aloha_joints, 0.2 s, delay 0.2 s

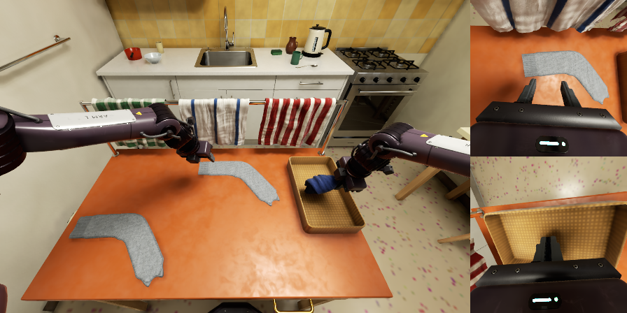R joints 105 62 -126 92 -56 0 -150, 537 -381 935, 22 0 -97, -97 1 -22, 8. L joints 101 33 -118 87 -43 0 -43, 630 116 980, 38 -24 -89, -19 -96 18, 50. Torso joints 793. Base. Head 0 46. Camera 138 -1 1505, 69 0 -72, 0 -100 0
[1.766, 0.580, -2.065, 1.518, -0.755, -0.002, -0.756, 0.45, 1.834, 1.077, -2.202, 1.609, -0.969, -0.009, -2.610, 0.07, 0.793, 0.000, 0.000, 0.000, 0.000, 0.800]

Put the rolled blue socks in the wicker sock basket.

[1.740, 0.475, -2.079, 1.415, -0.830, -0.047, -0.682, 0.45, 1.755, 1.038, -2.200, 1.543, -0.845, -0.037, -2.624, 0.07, 0.793, 0.000, 0.000, 0.000, 0.000, 0.800]
